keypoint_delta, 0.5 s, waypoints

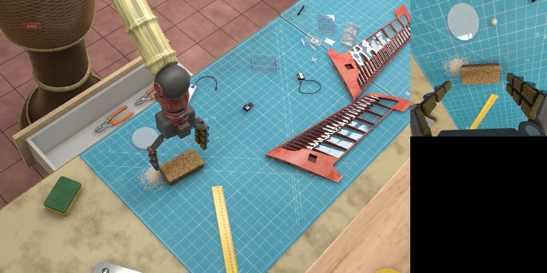R 17 1124 664, 9 99 -14, 83 0 56, 132. Camera 2094, 7 84 54, 100 -8 0

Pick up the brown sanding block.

R507548499496500497503500502
